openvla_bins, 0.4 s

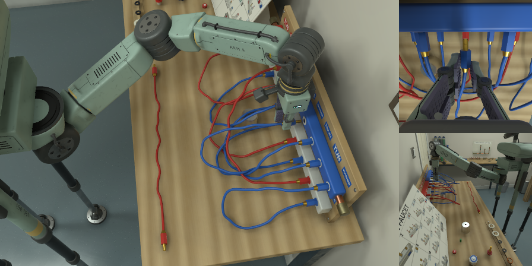R 213 -32 918, 8 50 86, 15 85 -51, 14. Base. Camera 935, 0 -52 -86

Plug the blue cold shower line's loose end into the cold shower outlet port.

130 128 128 128 128 128 0 128 128 128
